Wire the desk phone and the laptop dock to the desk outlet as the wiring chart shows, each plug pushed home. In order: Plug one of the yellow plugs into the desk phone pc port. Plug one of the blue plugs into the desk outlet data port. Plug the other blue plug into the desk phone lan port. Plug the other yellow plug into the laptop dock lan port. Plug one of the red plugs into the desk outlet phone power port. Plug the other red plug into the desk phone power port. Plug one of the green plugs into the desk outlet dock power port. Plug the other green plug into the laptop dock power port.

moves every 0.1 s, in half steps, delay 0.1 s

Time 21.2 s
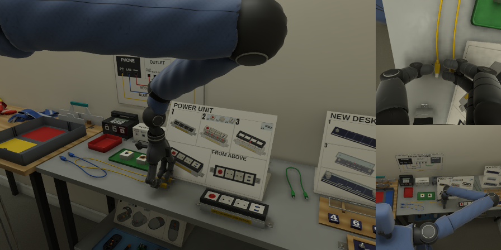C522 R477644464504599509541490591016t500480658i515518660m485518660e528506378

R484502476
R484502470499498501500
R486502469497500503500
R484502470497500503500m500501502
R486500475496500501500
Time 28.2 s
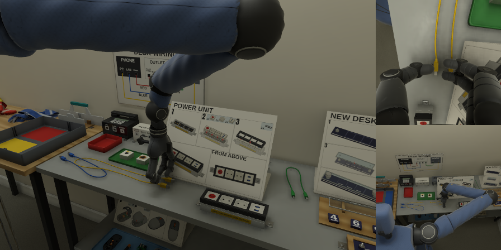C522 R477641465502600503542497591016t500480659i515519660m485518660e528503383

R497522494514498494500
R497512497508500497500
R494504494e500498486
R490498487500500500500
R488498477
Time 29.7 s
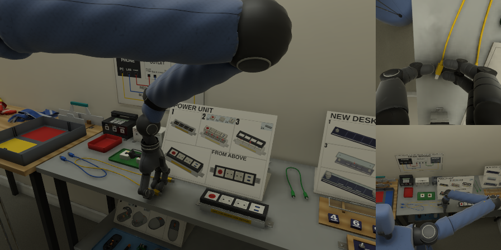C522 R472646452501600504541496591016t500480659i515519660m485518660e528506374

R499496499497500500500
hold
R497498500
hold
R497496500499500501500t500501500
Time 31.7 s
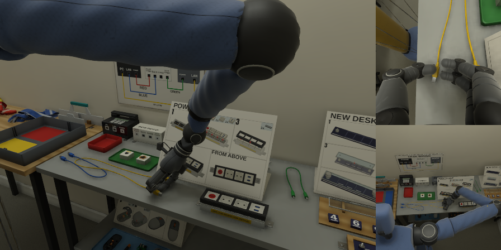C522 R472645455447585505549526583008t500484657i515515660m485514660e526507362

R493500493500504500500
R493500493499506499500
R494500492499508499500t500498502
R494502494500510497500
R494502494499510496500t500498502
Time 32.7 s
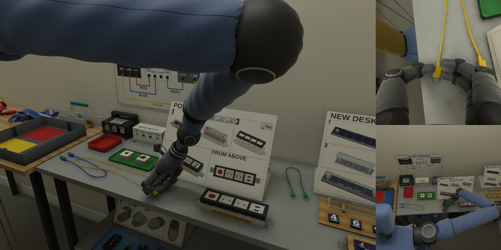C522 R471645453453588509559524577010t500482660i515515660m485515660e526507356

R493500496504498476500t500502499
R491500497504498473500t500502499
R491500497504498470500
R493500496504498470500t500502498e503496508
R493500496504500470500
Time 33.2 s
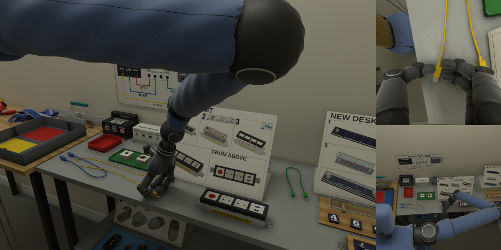C522 R470646452475596513562506578009t500483660i515515660m485515661e525507355

R491502497498500470500t500502498
R491504497488500472500t500503498
R493504499483500478500
R493504499480502483500m500499499
R494504497484502490500i500499500
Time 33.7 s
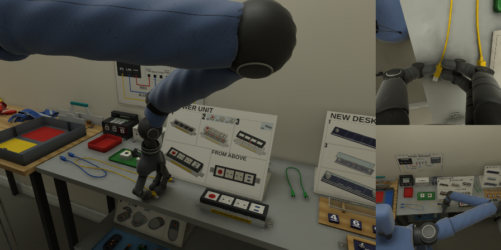C522 R469648451497600507562496578008t500484658i515515660m485515661e527508368

R494506497490500499500t500499500i500502501m500501499
R496506496t500498500m500502499
R497506494i500503501
Rt500498500
hold
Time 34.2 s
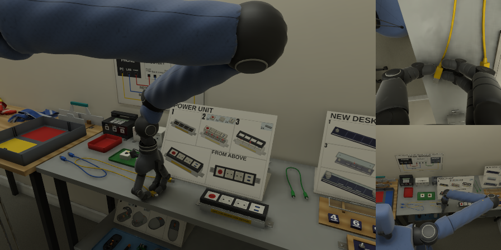C522 R469648451500600500562500578011t500483658i515516659m485517660e528508377

Rt500498501m500500501
hold
hold
Ri500502502
Rt500498502
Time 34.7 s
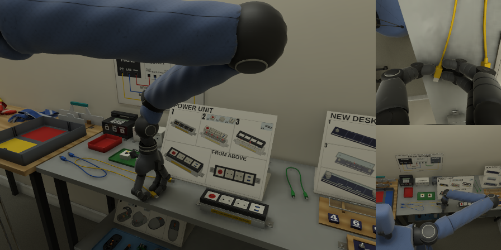C522 R469649451500600500562500578012t500482658i515517659m485517659e528508378

Rm500501502
Rt500504501i500496501m500496501
hold
Rt500505500i500495500m500495500
Rt500500499i500499499m500499499
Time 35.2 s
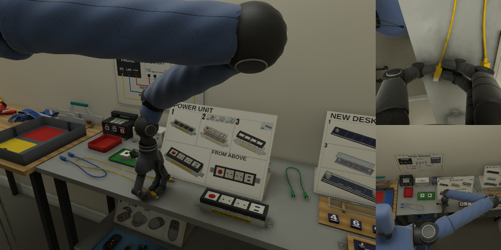C522 R469648451500600500562500578009t500484659i515515661m485515661e528508378

Rt500502498i500497498m500497498
Rt500504498i500496498m500496498
R497500497
R497494497
R496488499i500497499
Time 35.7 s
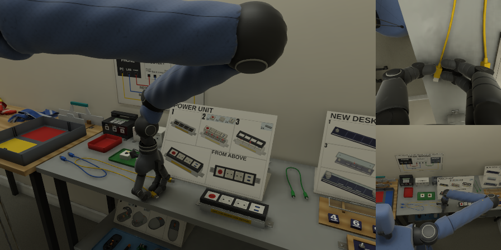C522 R469648451500600500562500578008t500484658i515514660m485515660e528508378

R496482499
R497480500
R497480500e499490496
R497484500
R497488500
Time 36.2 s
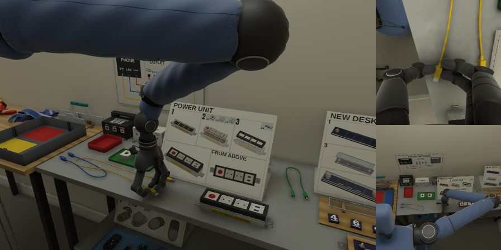C522 R469644451500600500562500578008t500484659i515514660m485515660e528506377

hold
hold
hold
R489476514501486499500t500507496i500494497m500494497
R479456530501470499500t500511493i500490495m500490495
R472446540501464499500t500513492i500489494m500488494
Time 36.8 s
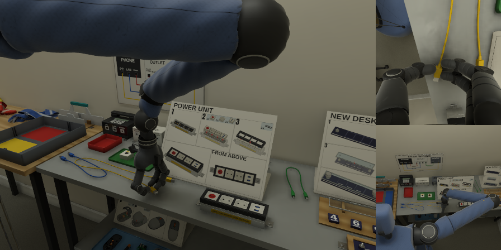C522 R468642452500600500559500581008t500484659i515514660m485515660e528505377

R471446541501464499500t500513492i500489494
R468448544501464499500e499472550
R464452551503462497500e499474561
R458456563501462499500e495482574
R453462574501464499500e491482589
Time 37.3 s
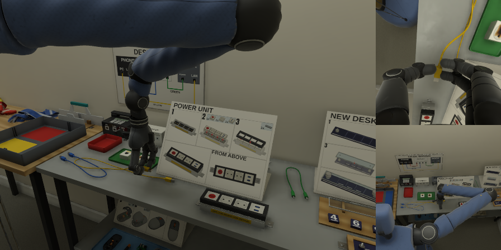C522 R460628465501600503525497597006t500484658i515513659m485514660e527498396

R446468584503466500500e484482602
R441476588503468500500e480482603
R440484587503470500500
R439484588503472500500
R437490587503472500500
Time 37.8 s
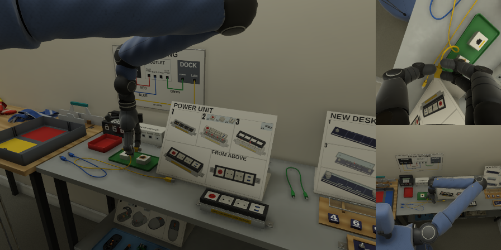C522 R447621487500600505497495600006t500485658i515513659m485514660e523494420

R437492587503472500500e464496594
R434494587503472500500e461496591
R433494585504472501500e455498588
R430498583503472503500
R430500583503472500500
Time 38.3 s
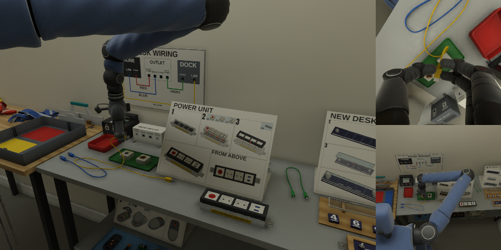C522 R430620511498600506471494595006t500485658i515513659m485514660e511493448

R430504583503472500500e448508581
R430502583504472501500e445506575
R430502583504472501500e447506571
R429502581503472503500e444508568
R430504583503472503500e440510567
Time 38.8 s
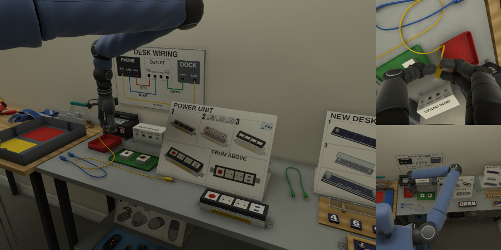C522 R411622534496600507447492584006t500485658i515513659m485514660e496494471

R431512578504472501500e437516564
R438510574504468501500e441508557
R447516560503466503500
R461520543503464503500
R473522530504464501500
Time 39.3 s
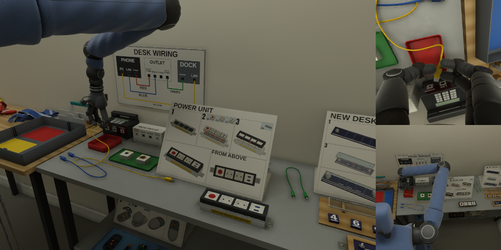C522 R395625554492599506425490565006t500485658i515513659m485514660e479495488

R483522520504464501500
R486522517503464503500
R487526518503464503500
R490532521503466503500e482512516
R496534521501478501500
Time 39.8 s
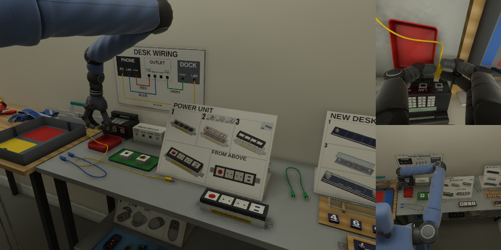C522 R390632561488599504408487536006t500485658i515513659m485514660e473499493

R503528517
R504518510
R501506504501500501500
hold
hold
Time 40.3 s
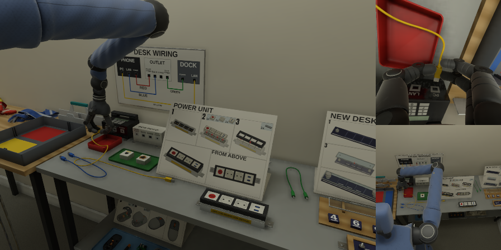C522 R390639565486599503405486526006t500485658i515513659m485514660e470502495

hold
hold
hold
R499500513499504496500
R500502525497508494500
R499502527496506496500
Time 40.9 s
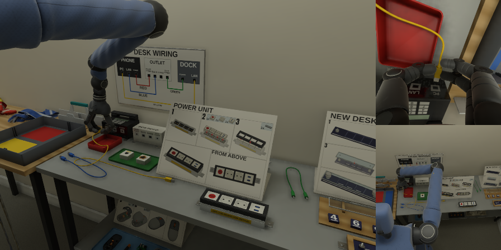C522 R390639567488599503405487528006t500485658i515513659m485514660e469502496

R502500521497504497500
R502498513
R501498504501502499500
hold
hold
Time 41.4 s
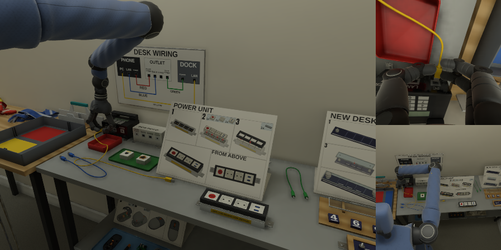C522 R391639571489599502406489532006t500485658i515513659m485514660e465503498

hold
R497498500496500490500
R497498500493500482500
R494498503493502479500
R496498501494502480500e439486536
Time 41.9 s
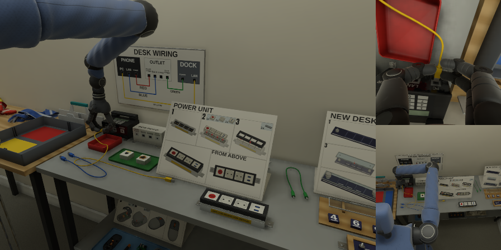C522 R391640571497600499405498532006t500485658i515513659m485514660e460501502

R499496501494500486500
R499496499496500490500
hold
hold
hold
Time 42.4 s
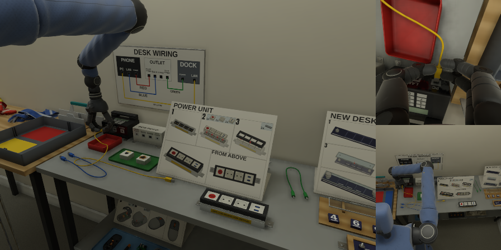C522 R392640572507600495406508533006t500485658i515513659m485514660e451499507

hold
hold
hold
hold
hold
R500500500504498510500
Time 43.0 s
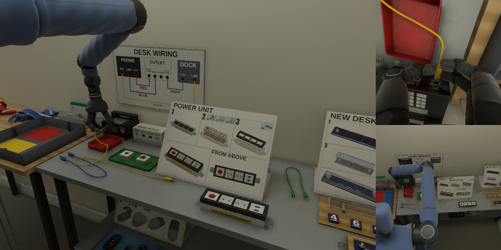C522 R392640572507600495406508533006t500485658i515513659m485514660e450499507

R500500503509498517500
R503498506506498514500
R501496507
R500496508501500501500
R499498507
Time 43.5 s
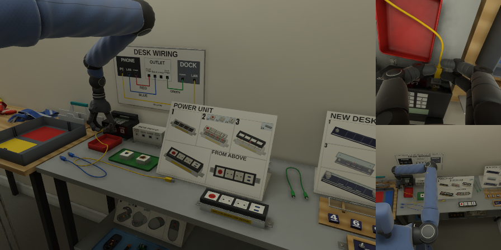C522 R392640573498600499405498531006t500484658i515512659m485514660e457500504

R501498504
hold
hold
hold
R500494503492500503500
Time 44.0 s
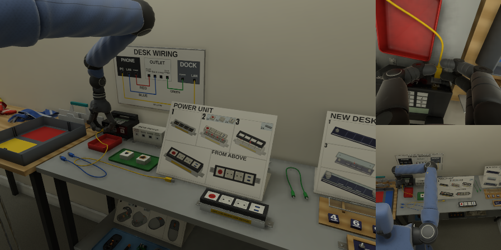C522 R392640573498600499405498531006t500485658i515512659m485514660e458501503

R501492504486500506500
R501500504506500497500
R500506503524500487500
R499500499514500494500
R499494499493500504500
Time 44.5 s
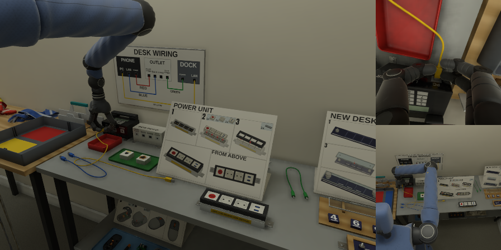C522 R393640574501600504405499531006t500484658i515512659m485514660e458501503

hold
hold
hold
R497496503494506503500
R497496506492510503500
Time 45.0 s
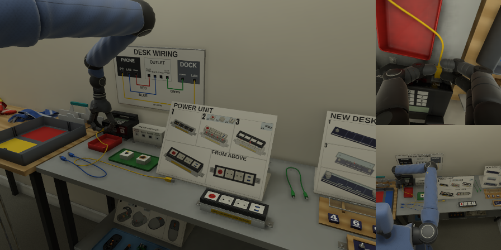C522 R393640574498600499405498532006t500485658i515512659m485514660e458501503

R499498507501508499500
R501500510511502494500e501498499
R503500511508500497500e499496504
R504496513499500501500
R506496514
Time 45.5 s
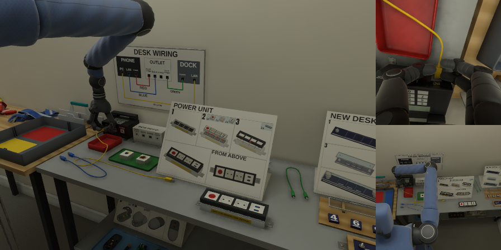C522 R393640575499600501407498535006t500484658i515512659m485514660e457501503

R506496517
hold
hold
R500498506
R497498500
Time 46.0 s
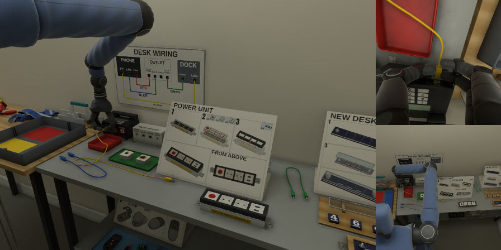C522 R393640576498600500406498535006t500484658i515512659m485514660e457501504

R497498497
R496498496497502500500
hold
hold
R499498499500500500500
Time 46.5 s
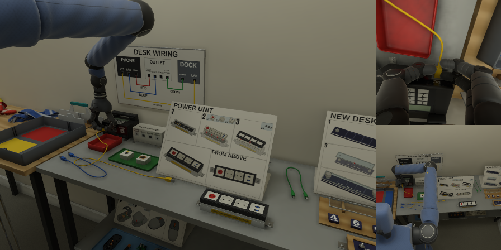C522 R393640576498600499407498536006t500484658i515512659m485514660e457501504

R499498501
Rt500509494i500494497m500492496
Rt500502498i500501500m500499499
Rt500496500i500506501m500504500
Rt500496500i500507501m500504500
Rt500496500i500507501m500504500
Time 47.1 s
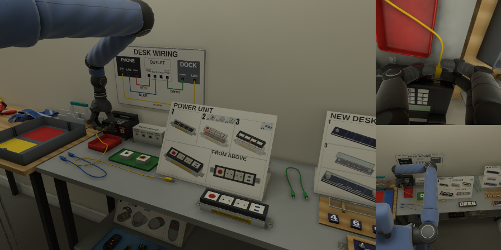C522 R393640576498600499407498536009t500483658i515514659m485515660e457501504

Ri500503500m500504500
Rt500499500m500504501
Ri500499500
Rt500501500
R497496500m500503501
R497484497
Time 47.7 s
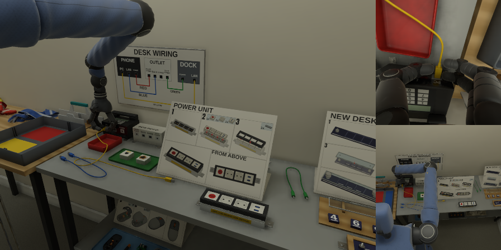C522 R393640576498600499407498536016t500480658i515519660m485519660e457501504

R494472494m500502501
R494468492
R493470490500500497500m500499500
R493470490m500498499
R493474490
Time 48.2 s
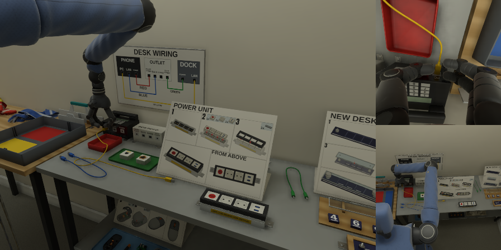C522 R392633574499600500407499536017t500480658i515519660m485520660e458497503

R496482493m500498500
R496490496
hold
hold
hold
R487502473501486499500e501496499
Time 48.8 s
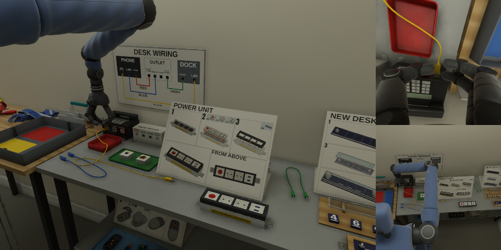C522 R392630573499600499407499536016t500480658i515519660m485518660e459495502

R476506448501472499500e507492496
R471506438500464500500e507492496
R474506441500462500500e501492499
R474510441500462500500
R475508442500464500500
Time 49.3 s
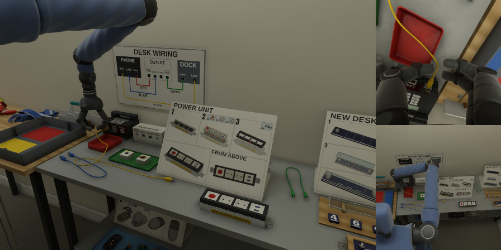C522 R386633560500600500400500508016t500480658i515519660m485518660e460492502

R475506442499464499500
R474506444499462499500
R474506444500462500500e496492501
R474506444500462500500e496494501
R474506444499462499500e493494504
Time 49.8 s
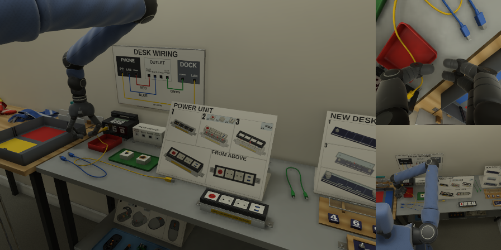C522 R380635544500600501404500473016t500480658i515519660m485518660e460490501

R474508441497462500500e493498504
R474508444500464500500e493498504
R474510444500464500500e493500504
R474506444500462500500
R474508441499462499500
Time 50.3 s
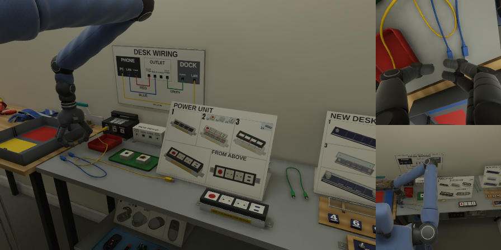C522 R373638528500600501421500439016t500480658i515519660m485518660e457489503

R474506441500464500500
R474508444500466500500
R478506451500470500500e487500507
R483504461499478499500
R488502477499488499500
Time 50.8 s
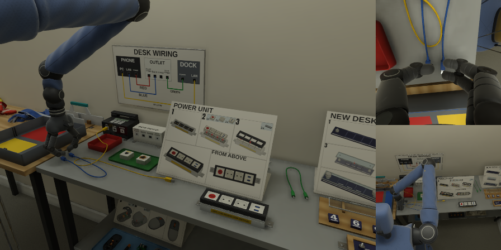C522 R367640514501600501442501418016t500480658i515519660m485518660e453489506

R493500490
hold
hold
hold
R494516497508502494500
R491532497518502490500
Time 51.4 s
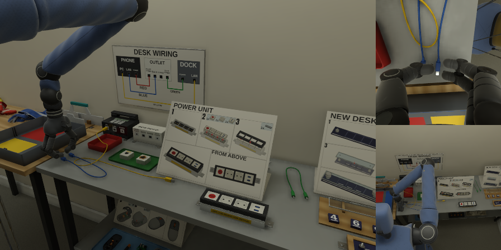C522 R366640513501600500444501417016t500480658i515519660m485518660e452489506

R491532497517502489500
R494522497510500493500
R496512496506500497500
R497504494
R493500487500500500500
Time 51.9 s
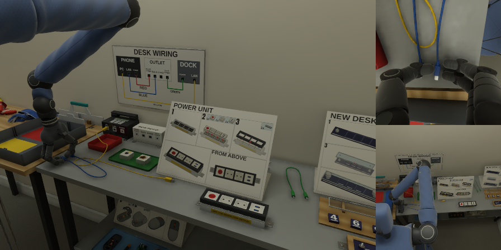C522 R365647513507599511443513419016t500480658i515519660m485518660e444495510

R486498480
R481498479497500500500e490504504
R481498479496500501500e494504503
R484498479497500503500e500502500
R486500477497500503500e503510500
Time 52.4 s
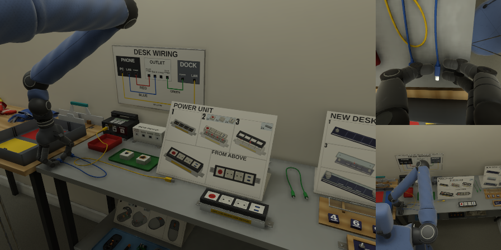C522 R362647508506599510443512419016t500480658i515519660m485518660e442495511

R484498479496500501500e501510499
R486496480494500503500e504504499
R491490489490500507500e524496490
R499480504489500509500e544492481
R501488504490500507500e541502481
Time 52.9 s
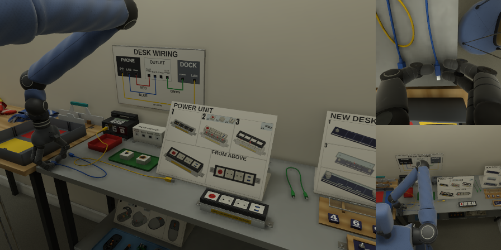C522 R359646504503600505443506418016t500480658i515519660m485518660e443495510

R500492503494500503500e521500490
R499498499e510502496
Re504498499
R497498500500500500500
hold
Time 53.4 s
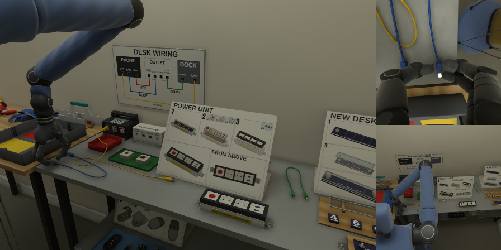C522 R360644504500600500442500418016t500480658i515519660m485518660e448495509

hold
R497496497498496487500t500501499i500499499m500498499
R496496496500492475500t500501500i500498500m500498500
R491496497500490469500i500499500m500499500
R493496496498488467500t500502501i500498500m500499500
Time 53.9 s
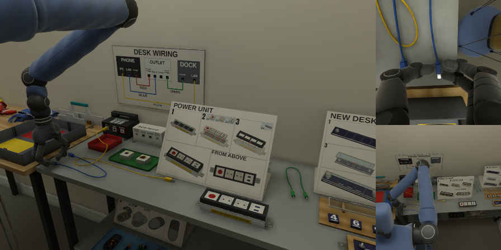C522 R360644504508600500445504417014t500481658i515518660m485517660e439494512

R496496496500488466500t500501500i500499500
R496496496501488467500t500502500i500498500m500498500
R494496494501486467500i500499500
R496498496501484467500t500502500i500498500m500498500
R496498496501484467500t500501500i500499500
